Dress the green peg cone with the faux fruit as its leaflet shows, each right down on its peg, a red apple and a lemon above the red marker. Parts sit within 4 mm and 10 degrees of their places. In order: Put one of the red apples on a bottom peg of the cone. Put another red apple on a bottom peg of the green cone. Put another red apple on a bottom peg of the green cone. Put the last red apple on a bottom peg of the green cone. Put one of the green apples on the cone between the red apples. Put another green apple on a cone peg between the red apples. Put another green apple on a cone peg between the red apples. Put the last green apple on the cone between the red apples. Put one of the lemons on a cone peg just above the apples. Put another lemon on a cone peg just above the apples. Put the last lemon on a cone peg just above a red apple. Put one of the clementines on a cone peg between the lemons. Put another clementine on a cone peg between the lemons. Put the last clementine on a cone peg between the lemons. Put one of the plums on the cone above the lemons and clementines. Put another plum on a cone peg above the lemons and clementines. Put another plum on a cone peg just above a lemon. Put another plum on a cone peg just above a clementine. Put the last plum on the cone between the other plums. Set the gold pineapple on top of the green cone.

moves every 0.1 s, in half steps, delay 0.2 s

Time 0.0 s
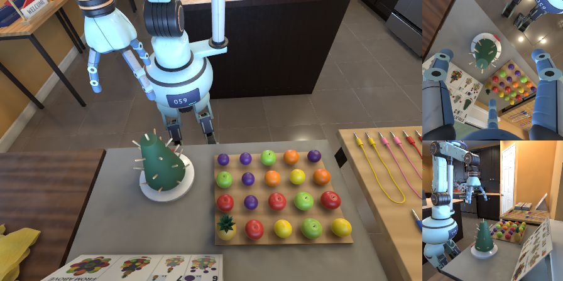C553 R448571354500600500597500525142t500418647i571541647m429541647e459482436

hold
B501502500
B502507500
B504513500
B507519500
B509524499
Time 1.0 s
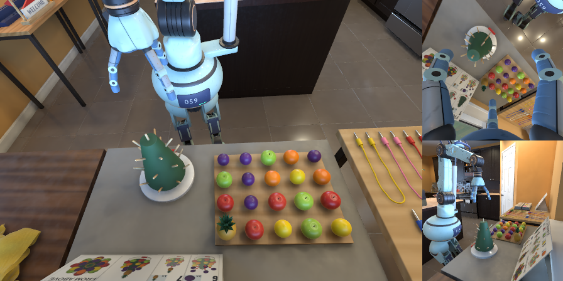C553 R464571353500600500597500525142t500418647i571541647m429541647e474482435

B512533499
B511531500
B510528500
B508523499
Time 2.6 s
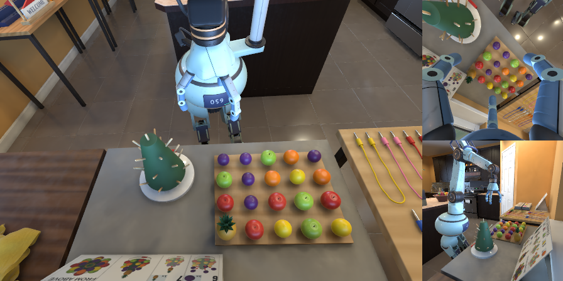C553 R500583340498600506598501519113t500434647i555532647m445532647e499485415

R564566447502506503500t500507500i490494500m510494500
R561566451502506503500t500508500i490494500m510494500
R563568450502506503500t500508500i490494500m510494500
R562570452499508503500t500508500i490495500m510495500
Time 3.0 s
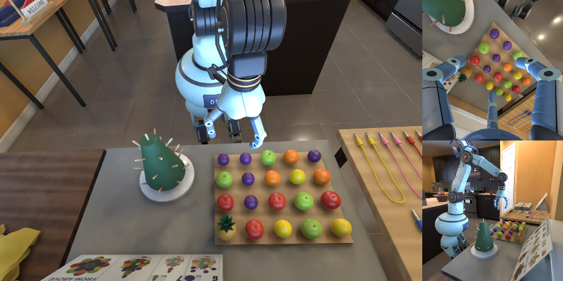C553 R514598328495599509599503515090t500442647i544525647m456525647e504493397

R563572454499508503500t500508500i496498500m504498500
R560572456499506503500t500508500i496498500m504498500
R560576456498506504500t500503500i499499500m501499500
R557576458498508504500t500507499i488493497m512493497
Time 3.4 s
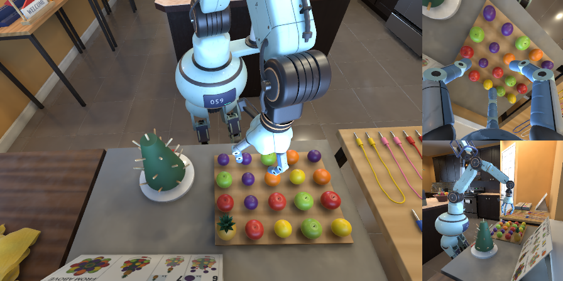C553 R526612319493599511599506510073t500451647i536521647m464521647e510502386

R556578461498508504500t500505500i499499500m501499500
R548580468497506502500t500505500
R536574475497506502500t500503500
R521562485
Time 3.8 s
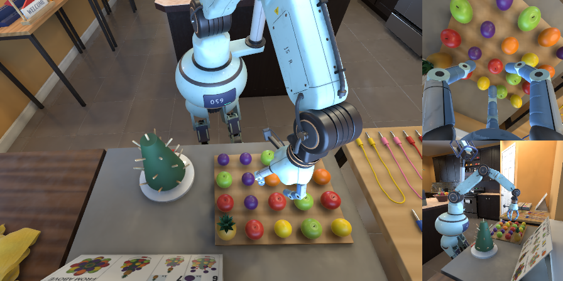C553 R539631310490599510599510504061t500459647i532518646m468518646e521520371

R509546495497502499500t500501500
R502524499
hold
hold
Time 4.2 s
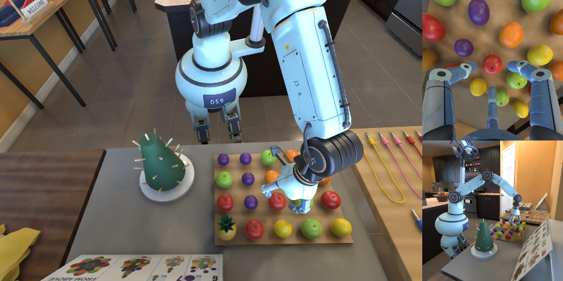C553 R542641308489599509599511502063t500460646i534519647m466519647e524527367

hold
R497516502
R494534501
R494542501
R495542503
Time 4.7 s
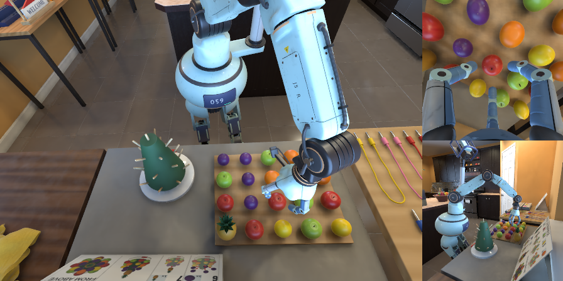C553 R542644308489599509599510502063t500460646i534519647m466519647e524529366

R495536503
R497524502
R498512501
R498504501
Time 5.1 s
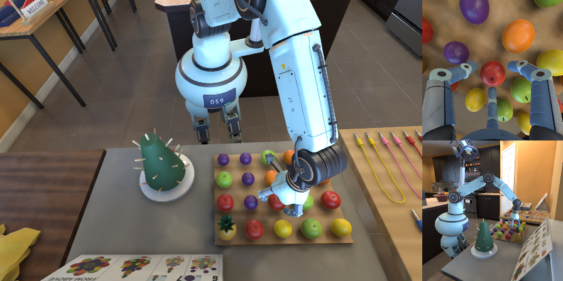C553 R541652308489599509599510502063t500460646i534519647m466519647e524532364

hold
hold
Rt500505500i495497500m505497500
hold
Rt500505500i495497500m505497500
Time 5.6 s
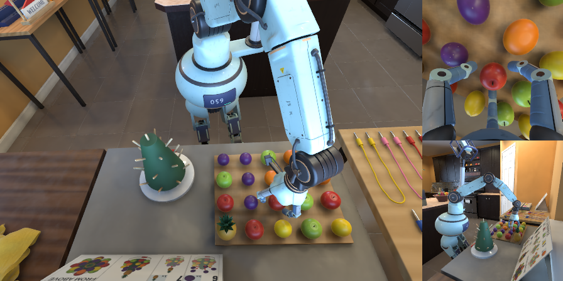C553 R540653308490599509599510502063t500461646i534519647m466519647e524533363

Rt500505500i495497500m500500499
Rt500505500
Rt500505498i492496497m510495497
Rt500512496i482490492m521488493
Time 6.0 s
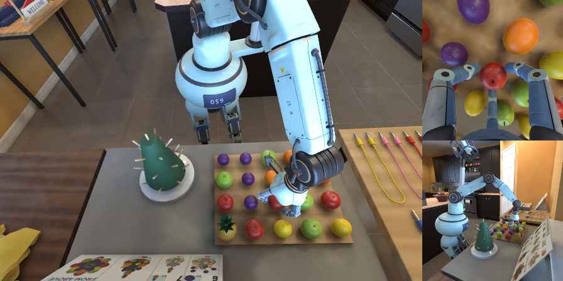C553 R540653308490599509599510502052t500467646i528516647m469518647e524533363

Rt500516494i478487489m526485490
R500496500t500516494i478488490
R500480500t500515494i479490490
R497464502i480491491m522487490
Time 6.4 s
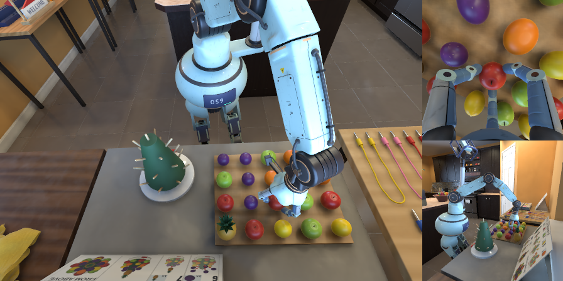C553 R540653308490599509599510502046t500470646i526513646m471517646e524533363

R485460509500504507500t500514495i481491492m521487491
R473462517499506514500t500513495i481492492
R455466525499510522500
R441470534498512527500i482492493m520488492
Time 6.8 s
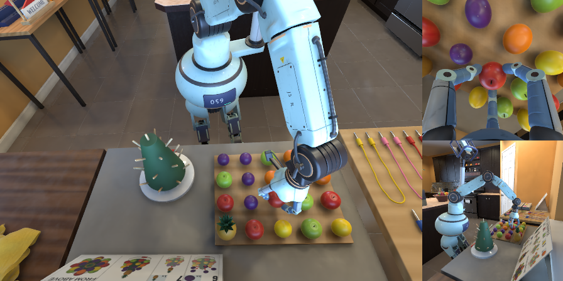C553 R538646310486599509599514500046t500470646i526513646m471517646e523527367

R429472541497512533500
R425474546498514534500
R422478548497514533500
R415480549496512535500
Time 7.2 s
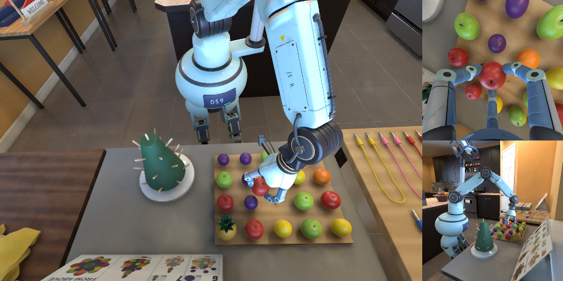C553 R524639318467594509594534491046t500470646i526513646m471517646e522520371

R414482548494512536500
R414486548493512535500m520487491
R413490549493512535500
R414496548493512535500
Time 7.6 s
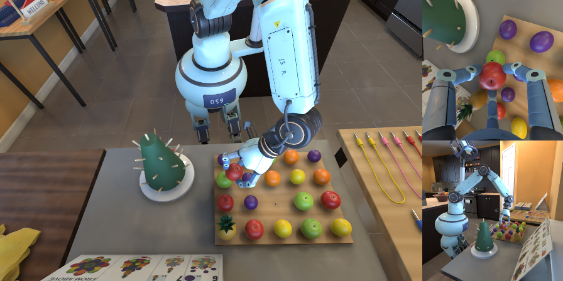C553 R505635328446583509581555480046t500470646i526513646m471517646e519515374

R421502539493510530500
R432510530492510526500
R446518519496506516500
R461522510498502508500
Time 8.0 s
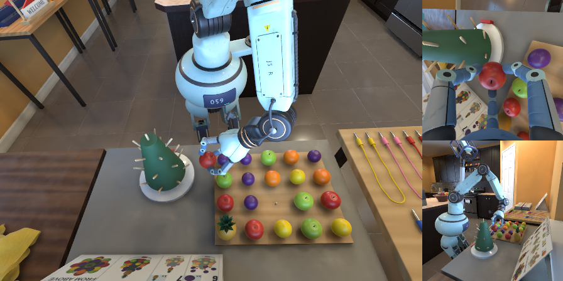C553 R488634336430571509567569471046t500470646i526513646m471516646e518515374

R480514503
hold
hold
hold
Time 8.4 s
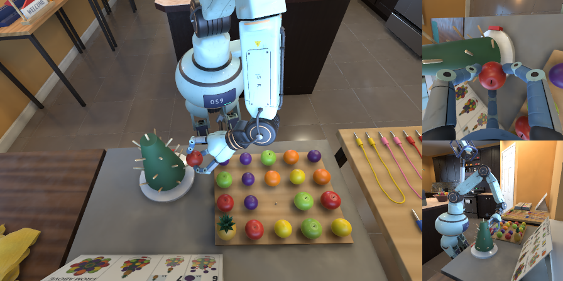C553 R479637339425566510560573468046t500470646i526513646m471516646e516518370

R500500500
Rm520486491
R499502498
R497506499
R496510498
R496510498
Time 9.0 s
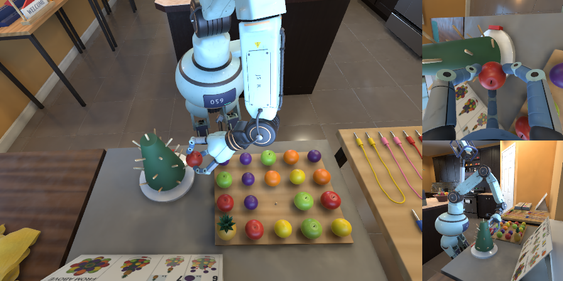C553 R479638339425565510560573468046t500470646i526513646m470516646e516519370

R496510498
R495510499
R492508498
R492506498
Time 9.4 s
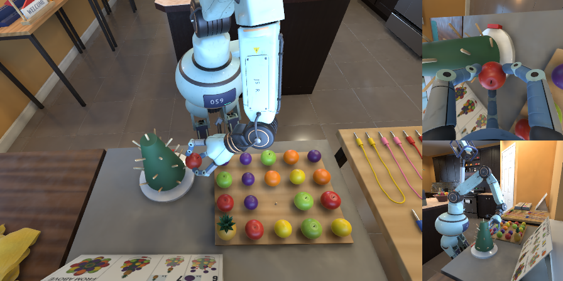C553 R478640338425565510560573468046t500470646i525513646m470516646e516521368

R493508500
R493508500
R491508501
R491508501
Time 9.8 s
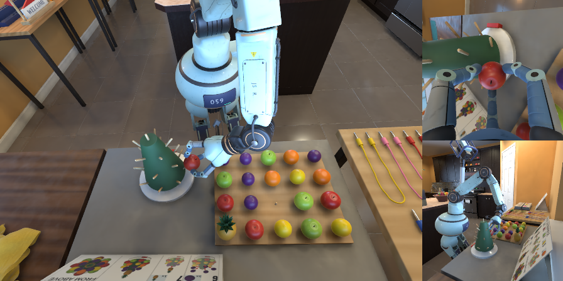C553 R477642338425565510560573468046t500470646i525513646m470516646e515522367

R493508500t500514495m521486491
R493508500
R493508500
R493508500
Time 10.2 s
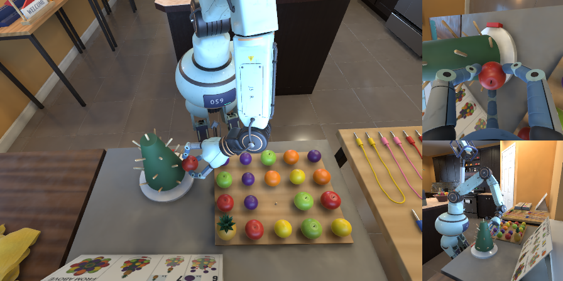C553 R475643338425565510560573468046t500470646i525513646m470516646e514523367

R493506500
hold
hold
R499500498
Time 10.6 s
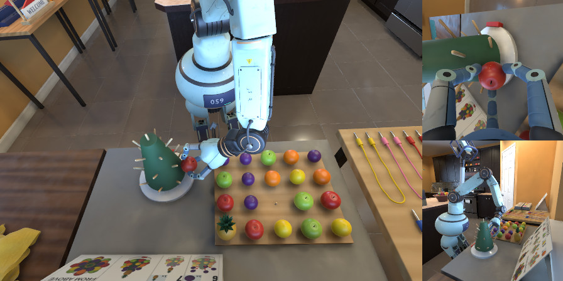C553 R474644338425565510560573468046t500470646i526513646m470516646e514524366

hold
hold
hold
R500500500
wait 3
Rt500511496i486494495m516489493
